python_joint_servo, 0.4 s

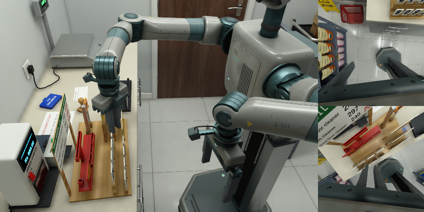R joints 97 10 -89 82 -84 93 -57, 634 28 243, 0 0 -100, -77 -63 1, 20. L joints -18 122 23 138 112 -70 55, 385 354 284, 0 0 -100, 0 -100 0, 128. Torso joints 821. Base. Camera 674 746 937, -21 -73 -64, -96 27 1
right.servo_j([1.685, 0.178, -1.561, 1.431, -1.463, 1.617, -1.001])
right.gripper.move(0.020)
left.servo_j([-0.319, 2.122, 0.405, 2.404, 1.959, -1.213, 0.965])
left.gripper.move(0.128)
torso.move(0.821)
base.move(0.000, 0.000, 0.000)

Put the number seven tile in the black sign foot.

right.servo_j([1.669, 0.123, -1.583, 1.342, -1.474, 1.594, -0.670])
